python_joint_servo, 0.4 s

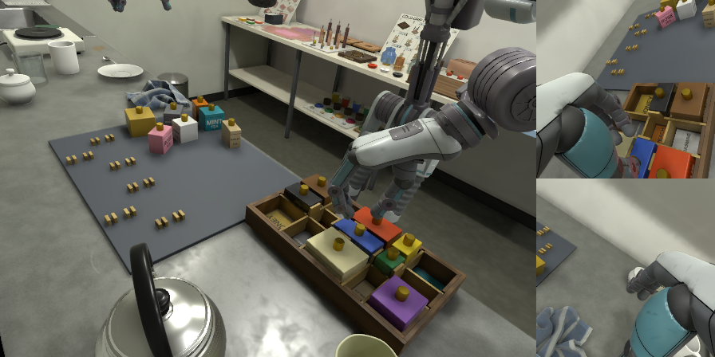R joints 19 68 12 109 66 -79 13, 591 -572 1163, 0 0 -100, 100 0 0, 119, tips 21 -14 152, 30 130 154, 6 130 155. L joints 91 70 -97 113 81 -39 -1, 612 274 1010, 2 -2 -100, -71 71 -3, 28, tips 21 -34 153, 34 -82 155, 9 -82 154. Torso joints 554. Base. Camera 1030 478 1339, -57 -59 -56, -76 64 10
right.servo_j([0.326, 1.193, 0.208, 1.894, 1.148, -1.386, 0.229])
right.gripper.move(0.119)
right.move_thumb(0.021, -0.014, 0.152)
right.move_index(0.030, 0.130, 0.154)
right.move_middle(0.006, 0.130, 0.155)
left.servo_j([1.591, 1.227, -1.686, 1.981, 1.421, -0.676, -0.017])
left.gripper.move(0.028)
left.move_thumb(0.021, -0.034, 0.153)
left.move_index(0.034, -0.082, 0.155)
left.move_middle(0.009, -0.082, 0.154)
torso.move(0.554)
base.move(0.000, 0.000, 0.000)

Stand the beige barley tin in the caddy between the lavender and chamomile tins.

left.servo_j([1.595, 1.110, -1.673, 2.106, 1.051, -0.795, 0.535])
left.gripper.move(0.027)
left.move_index(0.034, -0.082, 0.154)
